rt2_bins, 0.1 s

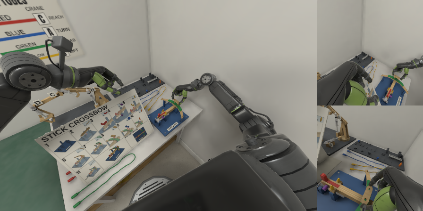R 486 -338 129, -11 38 -92, 95 32 2, 30, tips 15 16 124, 15 76 125, 7 45 63, -10 42 56, -22 42 51. L 450 -26 364, -23 -62 -75, -94 34 1, 19, tips 15 -23 124, 15 -71 126, 6 -43 74, -10 -40 66, -21 -39 60. Base. Head -24 49. Camera 94 -34 626, 60 -27 -75, -41 -91 0

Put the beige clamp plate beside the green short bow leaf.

0 128 128 127 128 128 128 217 128 128 128 128 128 128 128 128 128 128 128 128 128 128 128 128 128 128 128 128 128 204 128 128 128 128 128 128 128 128 128 128 128 128 128 128 128 128 128 128 128 128
